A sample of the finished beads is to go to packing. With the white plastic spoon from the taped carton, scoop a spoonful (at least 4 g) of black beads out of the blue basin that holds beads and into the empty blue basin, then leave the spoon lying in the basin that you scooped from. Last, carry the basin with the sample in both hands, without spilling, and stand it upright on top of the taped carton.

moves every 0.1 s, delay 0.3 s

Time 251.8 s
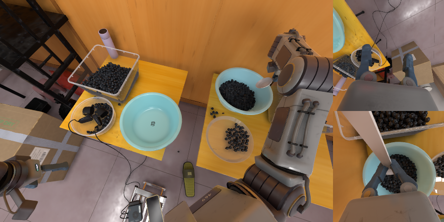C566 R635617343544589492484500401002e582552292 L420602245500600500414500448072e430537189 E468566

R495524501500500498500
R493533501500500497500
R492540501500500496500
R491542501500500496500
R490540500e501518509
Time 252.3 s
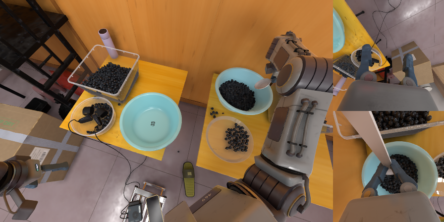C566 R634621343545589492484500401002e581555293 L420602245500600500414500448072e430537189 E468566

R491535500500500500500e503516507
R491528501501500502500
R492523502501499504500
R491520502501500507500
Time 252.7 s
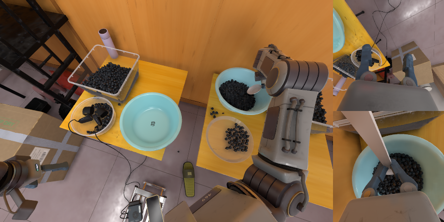C566 R631635343549587492483500401002e581560297 L420602245500600500414500448072e430537189 E468566

R491518501501500509500
R491518501502500512500
R490517501503500514500
R489517501503500517500
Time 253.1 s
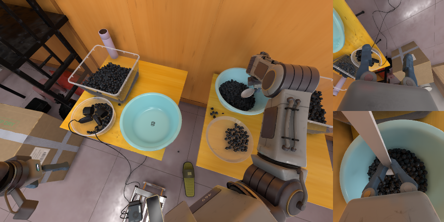C566 R622643345545589493484500401002e577564298 L414603244500600500415500448072e425537189 E468566

R488515502503500520500
R487513502503500521500
R488511502503499520500
R490508501503499517500
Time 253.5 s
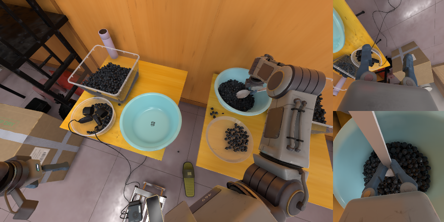C566 R619648345530595496484501401002e583565297 L414603244500600500415500448072e425537189 E468566

R492506501502500512500
R494504501501500508500
hold
hold
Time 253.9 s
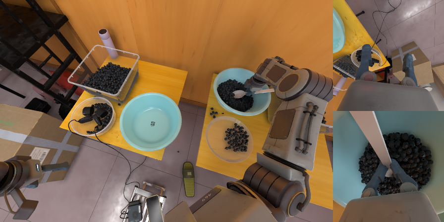C566 R615652346509600499485500401002e590567294 L414603244500600500415500448072e424537189 E468566

R500500500
hold
hold
hold
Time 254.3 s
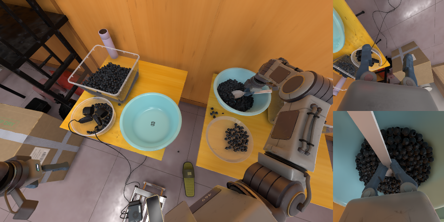C566 R614653346504600499485500401002e591567294 L414603244500600500415500448072e425537189 E468566

hold
hold
hold
hold
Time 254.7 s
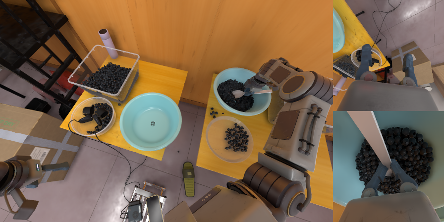C566 R615652346504600499485500401002e591567294 L414603244500600500415500448072e425537189 E468566

hold
hold
hold
hold
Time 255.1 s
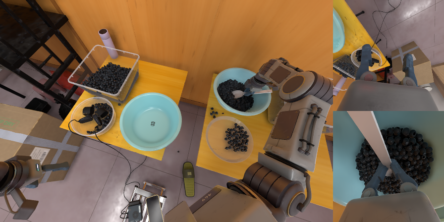C566 R615652346504600499485500401002e591567294 L414603244500600500415500448072e425537189 E468566

hold
hold
hold
hold
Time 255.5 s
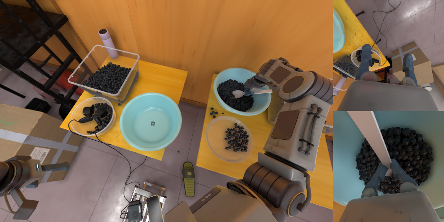C566 R615652346504600499485500401002e591567294 L414603244500600500415500448072e425537189 E468566

hold
hold
hold
hold
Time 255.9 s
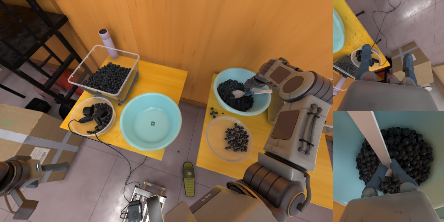C566 R615652346504600499485500401002e591567294 L414603244500600500415500448072e425537189 E468566

hold
hold
hold
hold
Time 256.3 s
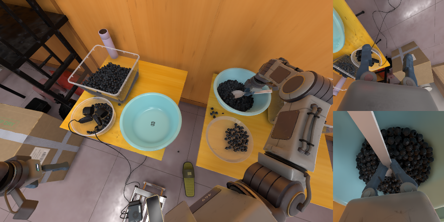C566 R615652346504600499485500401002e591567294 L414603244500600500415500448072e425537189 E468566

hold
hold
hold
hold
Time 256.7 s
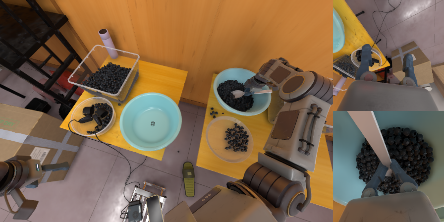C566 R615652346504600499485500401002e591567294 L414602244500600500415500448072e425537189 E468566

hold
hold
hold
hold
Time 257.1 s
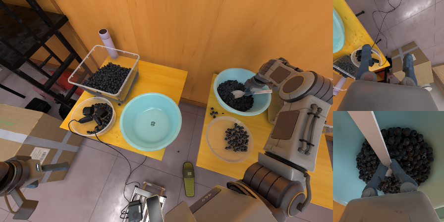C566 R615652346504600499485500401002e591567294 L414603244500600500415500448072e425537189 E468566

hold
hold
hold
hold
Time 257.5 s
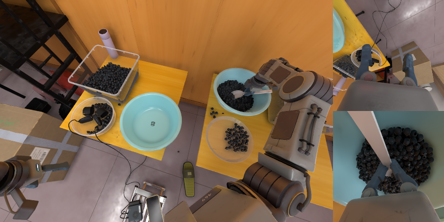C566 R615652346504600499485500401002e591567294 L414603244500600500415500448072e425537189 E468566

hold
hold
R499500500
R497501500501500502500
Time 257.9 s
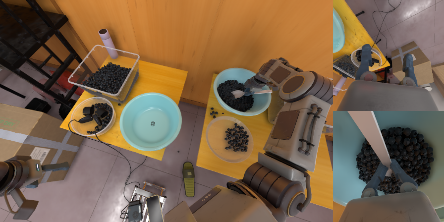C566 R615652346504600499485500401002e591567294 L414602244500600500415500448072e425537189 E468566

R494501500501500504500
R489502501502500508500
R485502502502500511500
R481503503502500514500
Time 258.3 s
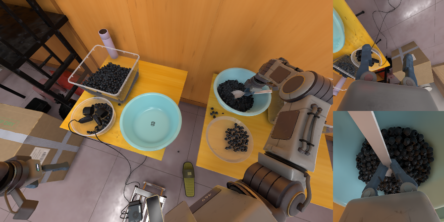C566 R614653346503600500485500401002e591567294 L414602244500600500415500448072e425537189 E468566

R479504503502500516500
R478505503502500515500
R478505503503500515500
R478504503502500513500
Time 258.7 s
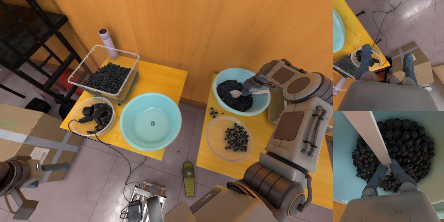C566 R610653347491600502484500401002e595568292 L414603244500600500415500448072e424537189 E468566

R479502503502500513500
R481497503502500512500
R483492503502500512500
R487487502502500512500
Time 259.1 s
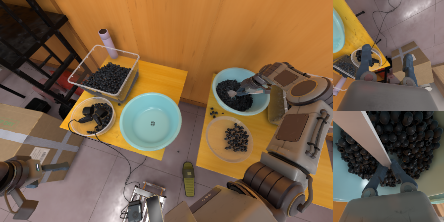C566 R603655347476597504484500401002e598571291 L414603244500600500415500448072e424537189 E468566

R491483501502500511500
R495480500501500510500
R498477500501500509500
R501474500501500509500
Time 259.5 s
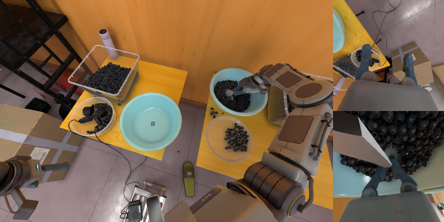C566 R598652348463593506484500401002e601571289 L414602244500600500415500448072e425537189 E468566

R503472499501500510500
R504468499502500510500
R504466499502500510500
R504464500502500510500
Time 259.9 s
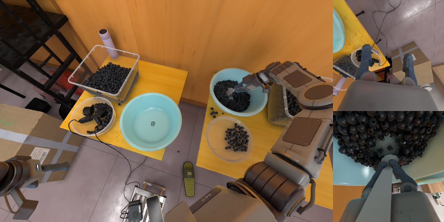C566 R597645348454588508484500401002e604570286 L414602244500600500415500448072e425537189 E468566

R503465500501500510500
R502471500501499508500
R501479499500499506500
R500488499
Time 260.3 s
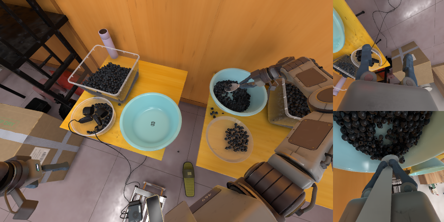C566 R598633348444582510484501401002e606568283 L414602244500600500415500448072e425537189 E468566

R500494500500500502500
R500498500
R500500500
hold
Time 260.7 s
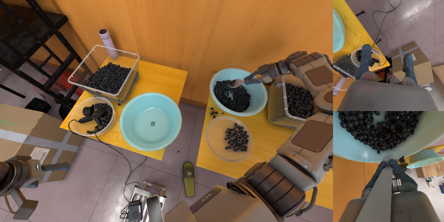C566 R599627348439579510484500401002e607567282 L414603244500600500415500448072e425537189 E468566

hold
hold
hold
hold
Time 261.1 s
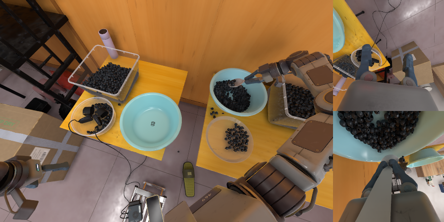C566 R599626348439578510484500401002e607567282 L414602244500600500415500448072e425537189 E468566

hold
hold
hold
hold
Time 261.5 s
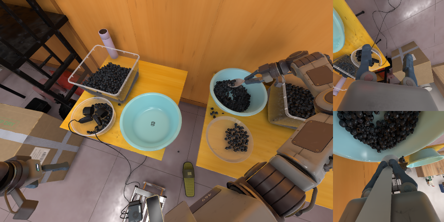C566 R599626348439578510484500401002e607567282 L414602244500600500415500448072e425537189 E468566

hold
hold
hold
hold
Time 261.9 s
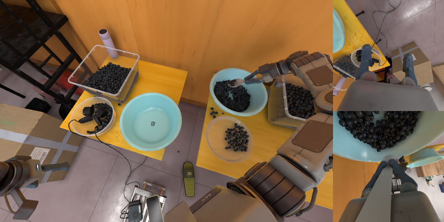C566 R599626348439578510484500401002e607567282 L414602244500600500415500448072e425537189 E468566

hold
hold
hold
hold
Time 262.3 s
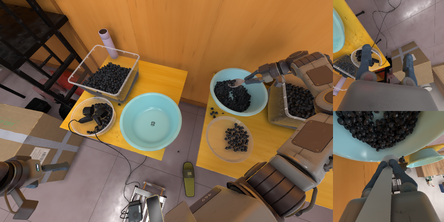C566 R599626348439578510484500401002e607567282 L414602244500600500415500448072e425537189 E468566

hold
hold
hold
hold
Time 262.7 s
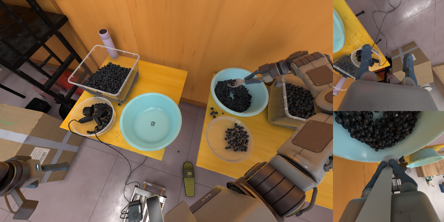C566 R599626348439578510484500401002e607567282 L414602244500600500415500448072e425537189 E468566

hold
hold
hold
hold
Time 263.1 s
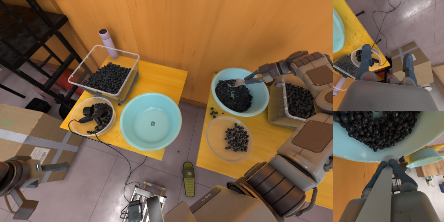C566 R599626348439578510484500401002e607567282 L414602244500600500415500448072e425537189 E468566

hold
hold
hold
hold
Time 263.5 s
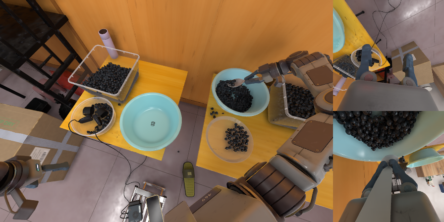C566 R599626348439578510484500401002e607567282 L414602244500600500415500448072e425537189 E468566

hold
hold
hold
hold
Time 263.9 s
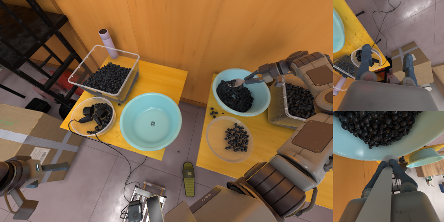C566 R599626348439578510484500401002e607567282 L414602244500600500415500448072e425537189 E468566

hold
hold
hold
hold
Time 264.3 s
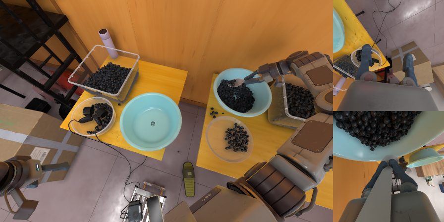C566 R599626348439578510484500401002e607567282 L414602244500600500415500448072e425537189 E468566

hold
hold
hold
hold
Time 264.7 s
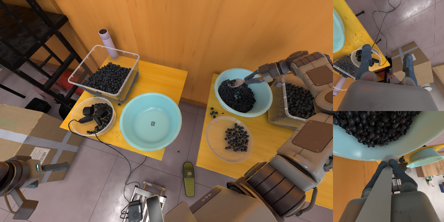C566 R599626348439578510484500401002e607567282 L414602244500600500415500448072e425537189 E468566

hold
hold
hold
hold
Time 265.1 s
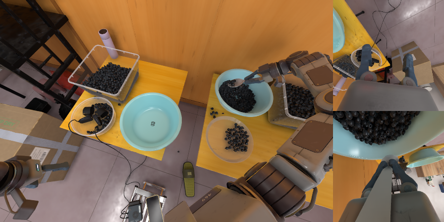C566 R599626348439578510484500401002e607567282 L414602244500600500415500448072e425537189 E468566

hold
hold
hold
hold
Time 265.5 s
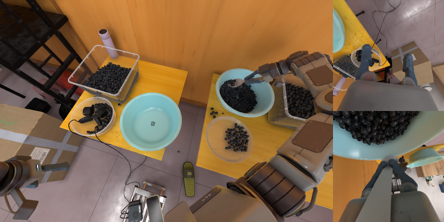C566 R599626348439578510484500401002e607567282 L414602244500600500415500448072e425537189 E468566

hold
hold
hold
hold
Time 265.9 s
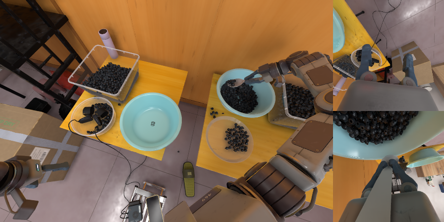C566 R599626348439578510484500401002e607567282 L414602244500600500415500448072e425537189 E468566

hold
hold
hold
hold
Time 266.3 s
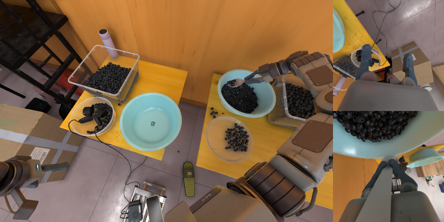C566 R599626348439578510484500401002e607567282 L414602244500600500415500448072e425537189 E468566

hold
hold
hold
hold
